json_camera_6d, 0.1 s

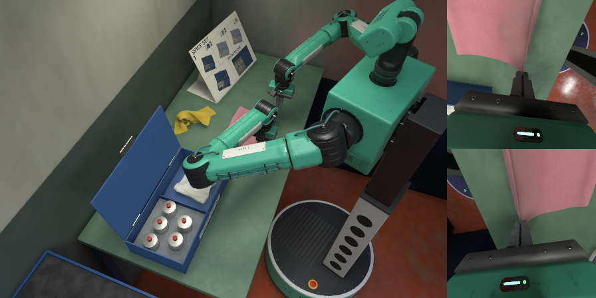R 259 -206 1662, 1 62 78, -93 -28 24, 2. L 160 -13 1510, 1 62 78, 93 28 -23, 2. Base. Camera 2135, -1 -62 -78
{"right": {"position": [0.259, -0.206, 1.662], "rotation": [-0.371, 0.729, -0.575, -0.929, -0.284, 0.239], "gripper": 0.002}, "left": {"position": [0.160, -0.013, 1.510], "rotation": [0.366, -0.731, 0.576, 0.931, 0.281, -0.235], "gripper": 0.002}, "base": [0.000, 0.000, 0.000]}

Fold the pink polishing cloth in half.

{"right": {"position": [0.262, -0.205, 1.662], "rotation": [-0.371, 0.730, -0.575, -0.929, -0.284, 0.238], "gripper": 0.000}, "left": {"position": [0.161, -0.012, 1.510], "rotation": [0.366, -0.731, 0.576, 0.931, 0.280, -0.235], "gripper": 0.000}, "base": [0.000, 0.000, 0.000]}
